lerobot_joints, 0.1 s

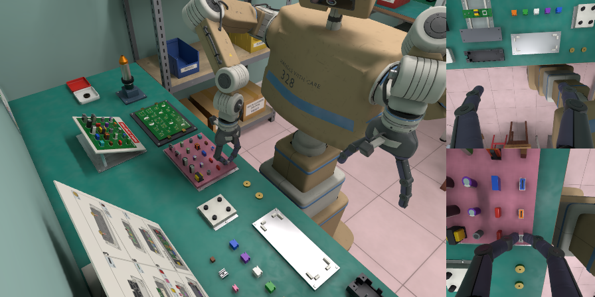R joints 118 -5 -128 107 -46 14 18, 329 -72 33, 0 0 -100, -100 -1 0, 3, tips 0 -10 145, 0 10 146. L joints 170 46 -133 123 -84 50 -120, 274 352 291, 0 0 -100, 0 -100 0, 126, tips 0 75 146, 0 -74 147. Torso joints 425. Base. Camera 785 528 787, -43 -59 -68, -81 59 0
{"right_j1.pos": 117.8, "right_j2.pos": -5.0, "right_j3.pos": -127.6, "right_j4.pos": 106.6, "right_j5.pos": -45.7, "right_j6.pos": 14.0, "right_j7.pos": 18.1, "right_grip.pos": 2, "right_thumb_x.pos": 0.0, "right_thumb_y.pos": -9.6, "right_thumb_z.pos": 145.2, "right_index_x.pos": 0.0, "right_index_y.pos": 10.1, "right_index_z.pos": 145.7, "left_j1.pos": 170.0, "left_j2.pos": 46.1, "left_j3.pos": -133.4, "left_j4.pos": 123.4, "left_j5.pos": -83.8, "left_j6.pos": 49.9, "left_j7.pos": -120.2, "left_grip.pos": 100, "left_thumb_x.pos": 0.0, "left_thumb_y.pos": 74.6, "left_thumb_z.pos": 146.0, "left_index_x.pos": 0.0, "left_index_y.pos": -74.1, "left_index_z.pos": 146.5, "t1.pos": 425.0, "forward.pos": 0.0, "left.pos": 0.0, "turn_left.pos": 0.0}

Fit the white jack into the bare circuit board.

{"right_j1.pos": 118.6, "right_j2.pos": -4.7, "right_j3.pos": -127.1, "right_j4.pos": 107.1, "right_j5.pos": -45.9, "right_j6.pos": 14.4, "right_j7.pos": 18.3, "right_grip.pos": 0, "right_thumb_x.pos": 0.0, "right_thumb_y.pos": -3.1, "right_thumb_z.pos": 142.6, "right_index_x.pos": 0.0, "right_index_y.pos": -0.6, "right_index_z.pos": 141.3, "left_j1.pos": 170.0, "left_j2.pos": 46.1, "left_j3.pos": -133.4, "left_j4.pos": 123.4, "left_j5.pos": -83.8, "left_j6.pos": 49.9, "left_j7.pos": -120.2, "left_grip.pos": 100, "left_thumb_x.pos": 0.0, "left_thumb_y.pos": 74.6, "left_thumb_z.pos": 146.0, "left_index_x.pos": 0.0, "left_index_y.pos": -74.1, "left_index_z.pos": 146.5, "t1.pos": 425.0, "forward.pos": 0.1, "left.pos": 0.2, "turn_left.pos": 0.0}
